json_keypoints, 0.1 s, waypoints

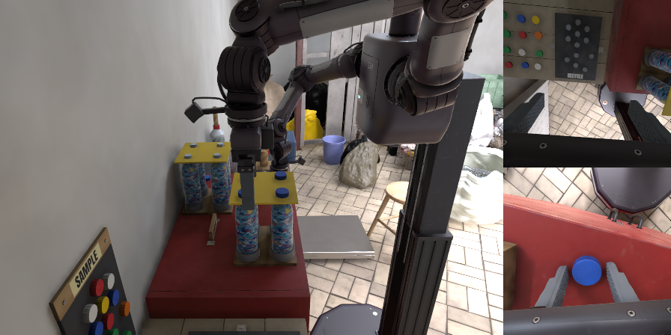R 372 -194 915, 0 0 -100, -34 94 0, 50. L 455 428 1309, 0 0 -100, 0 -100 0, 110. Base. Camera 423 964 1602, 5 -90 -43, -100 -3 -4
{"right": {"points": [372.2, -193.8, 1034.9, 384.1, -227.0, 915.1, 360.4, -161.6, 914.8]}, "left": {"points": [455.6, 428.1, 1428.6, 455.3, 362.9, 1308.7, 455.3, 492.9, 1308.5]}, "base": [0.0, 0.0, 0.000]}

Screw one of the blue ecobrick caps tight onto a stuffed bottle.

{"right": {"points": [371.9, -194.7, 1035.4, 379.4, -213.9, 915.4, 365.3, -174.7, 915.4]}, "left": {"points": [456.0, 427.9, 1428.5, 455.8, 362.7, 1308.6, 455.8, 492.7, 1308.5]}, "base": [0.1, -0.2, 0.000]}
